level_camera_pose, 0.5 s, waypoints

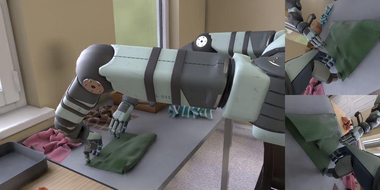R -105 469 921, -25 96 9, -42 -3 -90, 32, tips 12 17 105, 18 62 105, 3 62 105, -11 60 102. L -184 469 761, -12 99 9, -42 3 -91, 31, tips 12 -18 104, 18 -61 105, 3 -62 105, -11 -60 102. Base. Camera 1223, -1 33 94, 100 4 0
R474617480475596509458497410032t500500500i500500500m500500500r500500500 L454617440488599509458503409031t500500500i500500500m500500500r500500500 B500500500

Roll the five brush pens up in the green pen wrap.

R473619480475597508458497409000t502525494i500483497m500490498r500492500 L454619441489599510458504410000t503474492i499516497m500510498r500506500
